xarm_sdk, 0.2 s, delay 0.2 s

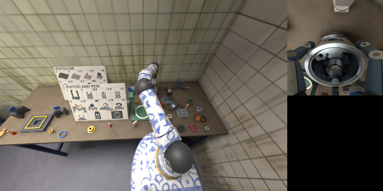R 662 5 57, 0 0 -100, -19 -98 0, 114, tips 0 -66 146, 56 32 146, -56 32 146. Base. Camera 16 145 751, 63 -5 -77, -8 -100 0
arm.set_servo_cartesian([662.0, 5.0, 57.1, -179.9, -0.2, -11.1])
arm.set_gripper_position(679)
arm.move_thumb(0.0, -65.6, 146.5)
arm.move_index(56.0, 32.1, 146.5)
arm.move_middle(-55.6, 32.2, 146.5)
base.move(0.0, 0.0, 0.0)

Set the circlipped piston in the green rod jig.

arm.set_gripper_position(614)
arm.move_thumb(0.0, -61.0, 146.4)
arm.move_index(53.9, 30.4, 146.4)
arm.move_middle(-47.9, 27.9, 146.4)
base.move(-0.1, 0.0, 0.0)
